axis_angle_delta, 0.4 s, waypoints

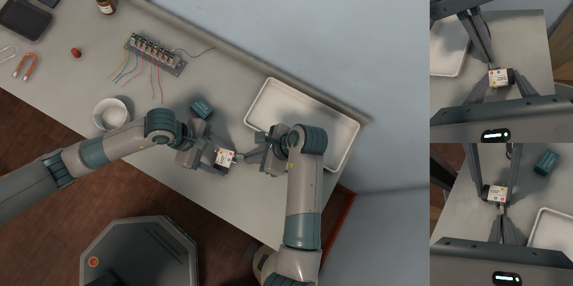R 655 -52 20, -26 30 -92, 90 41 -12, 6. L 599 2 22, 24 -57 -78, -92 -40 1, 70. Camera 474 -73 940, 16 14 -98, 66 -75 0

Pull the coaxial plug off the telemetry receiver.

right position: -0.4 0.4 0.0; rotation: 0.40 -0.92 0.01 7.1; gripper: 2.7
left position: 0.0 0.4 -0.1; rotation: 0.44 0.00 0.90 1.2; gripper: 5.9
